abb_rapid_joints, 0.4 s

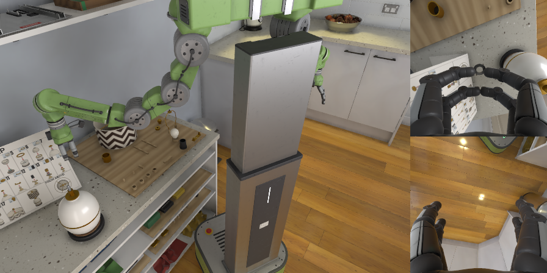R joints 66 -13 43 80 55 -142 -56, 233 -542 939, 0 0 -100, 71 71 0, 126, tips 18 -74 147, 18 74 147, -18 74 147, -18 -74 147. L joints 71 23 24 65 124 144 62, 250 681 994, 1 1 -100, -99 -16 -1, 12, tips 18 15 131, 18 -13 131, -18 -4 129, -18 11 129. Torso joints 828. Base. Camera -764 533 1734, 72 -32 -61, -42 -91 -3
T_ROB_R: MoveAbsJ [66.2,-12.6,42.5,79.6,55.2,-141.6,-56.1], vmax, fine, tool0;
T_ROB_R: g_MoveTo 126.1;
T_ROB_R: Set_thumb [18.4,-73.8,146.7];
T_ROB_R: Set_index [18.4,73.7,146.7];
T_ROB_R: Set_middle [-18.4,73.7,146.7];
T_ROB_R: Set_ring [-18.4,-73.7,146.7];
T_ROB_L: MoveAbsJ [71.0,22.8,23.7,64.7,123.8,143.6,61.7], vmax, fine, tool0;
T_ROB_L: g_MoveTo 12.5;
T_ROB_L: Set_thumb [18.1,15.1,130.7];
T_ROB_L: Set_index [18.4,-13.4,130.8];
T_ROB_L: Set_middle [-18.4,-3.9,128.6];
T_ROB_L: Set_ring [-18.4,10.7,128.6];
Set_torso [827.8];
Set_base [0.0,0.0,0.0];

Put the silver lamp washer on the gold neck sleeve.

T_ROB_R: MoveAbsJ [66.2,-12.6,42.6,79.6,55.2,-141.7,-56.0], vmax, fine, tool0;
T_ROB_R: Set_index [18.4,73.6,146.7];
T_ROB_R: Set_middle [-18.4,73.6,146.7];
T_ROB_R: Set_ring [-18.4,-73.6,146.7];
T_ROB_L: MoveAbsJ [81.7,21.1,28.1,64.9,117.1,151.1,62.0], vmax, fine, tool0;
T_ROB_L: g_MoveTo 0.0;
T_ROB_L: Set_thumb [18.2,11.6,129.2];
T_ROB_L: Set_index [18.4,-7.7,128.3];
T_ROB_L: Set_middle [-18.4,-3.2,128.2];
T_ROB_L: Set_ring [-18.4,10.0,128.3];
Set_base [0.0,0.1,0.0];
